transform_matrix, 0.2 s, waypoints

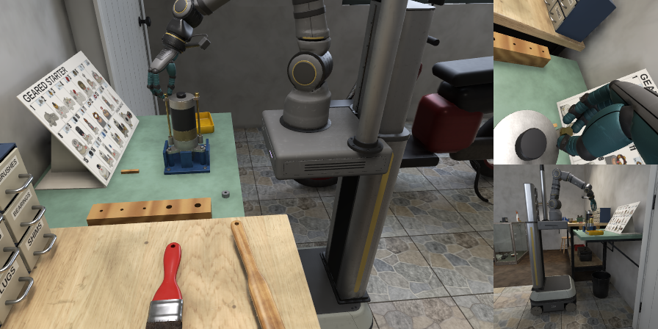R 453 3 1044, -1 0 -100, 79 61 -1, 13, tips 12 27 105, 20 53 106, 5 52 105. Base. Camera 323 920 1379, -8 -84 -53, -100 10 0
matrix: -0.611 0.791 -0.007 0.453 0.791 0.611 -0.002 0.003 0.003 -0.007 -1.000 1.044; gripper: 0.013; thumb: 0.012 0.027 0.105; index: 0.020 0.053 0.106; middle: 0.005 0.052 0.105
base: 0.000 0.000 0.000

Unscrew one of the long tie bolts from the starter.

matrix: -0.177 0.984 0.001 0.453 0.984 0.177 -0.001 0.003 -0.001 0.001 -1.000 1.044; thumb: 0.012 0.026 0.105
